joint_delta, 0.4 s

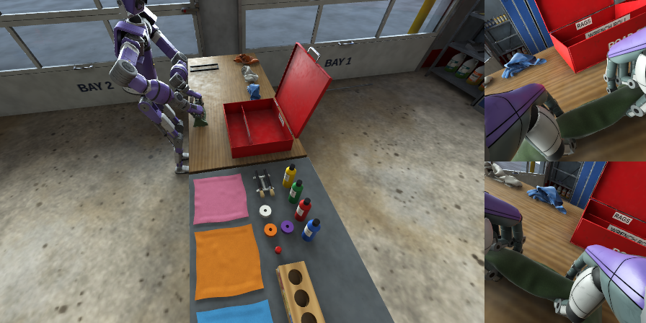R joints 79 95 -117 115 16 -11 81, 304 -375 883, 0 22 -98, 100 -1 0, 11, tips 17 29 122, 17 65 124, 6 45 62, -10 43 55. L joints 53 -16 -93 81 4 -87 101, 303 -267 882, 1 -22 -98, -100 0 -1, 13, tips 16 -27 123, 16 -65 124, 6 -45 62, -10 -43 55. Torso joints 520. Base. Camera 408 -1524 1734, 10 64 -76, 98 -18 -2

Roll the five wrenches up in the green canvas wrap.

R501500498501497499503526t499479503i498521502m500499508r500498507 L499497503496502496499524t499519502i499480502m500501509r500503506 B500500500
